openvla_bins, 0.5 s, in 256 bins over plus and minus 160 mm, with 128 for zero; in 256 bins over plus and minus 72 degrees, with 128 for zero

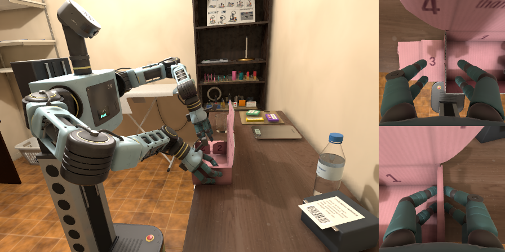R 92 174 744, 79 60 14, -11 36 -93, 5, tips 19 -13 129, 19 8 128, -19 9 128, -19 -12 129. L 78 44 932, 39 87 29, -10 36 -93, 56, tips 19 36 131, 19 -35 131, -19 -36 131, -19 35 131. Base. Camera 1270, -7 -93 -36

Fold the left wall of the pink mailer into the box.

128 128 128 128 128 128 0 128 128 128 128 128 128 128 128 128 128 128 128 94 122 204 128 128 128 163 128 132 128 128 124 128 128 124 128 128 133 128 128 128 128
